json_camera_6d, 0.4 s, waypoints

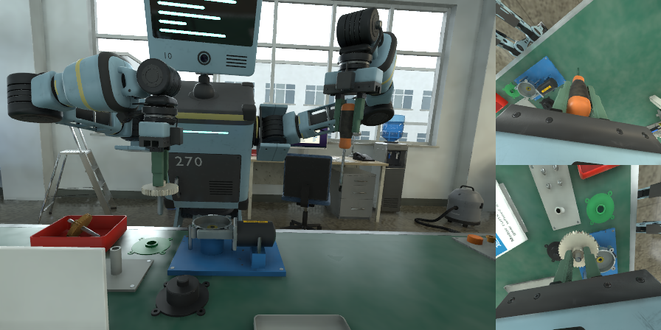R -189 31 543, -5 99 14, -3 -14 99, 21. L 226 -87 570, -5 99 16, 72 14 -68, 29. Base. Camera 318, 4 -99 -15
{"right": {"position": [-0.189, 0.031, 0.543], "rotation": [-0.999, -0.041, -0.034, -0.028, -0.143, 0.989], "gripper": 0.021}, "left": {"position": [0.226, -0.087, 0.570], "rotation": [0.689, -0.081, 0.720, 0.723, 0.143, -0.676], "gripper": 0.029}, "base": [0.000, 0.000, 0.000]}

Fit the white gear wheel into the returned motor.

{"right": {"position": [-0.101, 0.037, 0.595], "rotation": [-0.999, -0.037, -0.034, -0.028, -0.144, 0.989], "gripper": 0.000}, "left": {"position": [0.226, -0.087, 0.570], "rotation": [0.689, -0.080, 0.720, 0.723, 0.143, -0.676], "gripper": 0.000}, "base": [0.000, 0.000, 0.000]}
